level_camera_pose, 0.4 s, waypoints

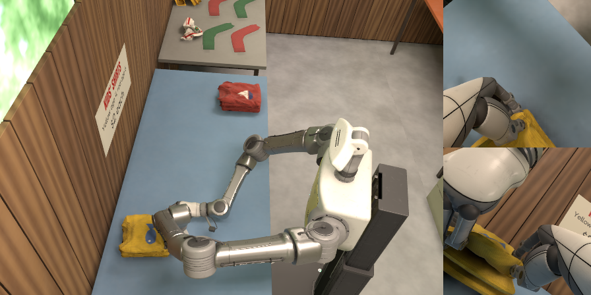R -161 1527 939, -68 73 1, -73 -68 0, 0, tips 19 52 130, 27 66 137, 4 61 136, -11 53 132. L -162 1527 808, -68 73 1, -73 -68 0, 0, tips 19 -49 131, 25 -64 136, 5 -64 136, -12 -57 132. Base. Camera 1590, 3 74 67, 100 -4 0
R460882485432573501427432500000t500500500i500500500m500500500r500500500 L459882452432573501427432500000t500500500i500500500m500500500r500500500 B500500500

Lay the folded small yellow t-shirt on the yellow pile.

R460881485432573501427432500000t499505499i496485495m502495497r500506500 L459881452432573501427432500000t500494497i499511496m501506497r501496499
